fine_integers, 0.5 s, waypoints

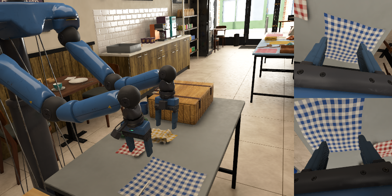R 668 -71 988, 0 16 -99, -100 0 0, 66. L 673 141 993, 0 -16 -99, 100 -1 0, 66. Base. Camera 1074 -663 1451, -49 80 -34, 87 49 -7
66771,-7057,98847,-21381,21413,1693,6582,67324,14062,99284,21428,21267,-1757,6641,0,0,0

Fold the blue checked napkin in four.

70803,-9674,101192,-21379,21433,1647,6582,70785,12822,101397,21378,21241,-1774,6640,7,3,0
